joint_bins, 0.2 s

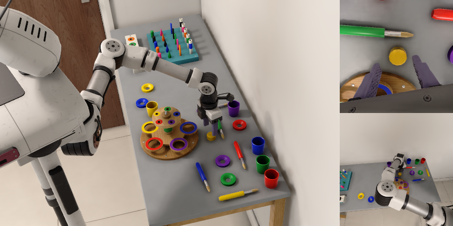R joints -49 102 111 100 81 68 -40, 753 25 55, 0 0 -100, -12 -99 0, 56. Torso joints 625. Base. Camera -9 -1046 1334, 36 65 -67, 83 -55 -10

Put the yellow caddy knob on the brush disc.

129 124 130 126 129 126 128 130 128 128 128 128
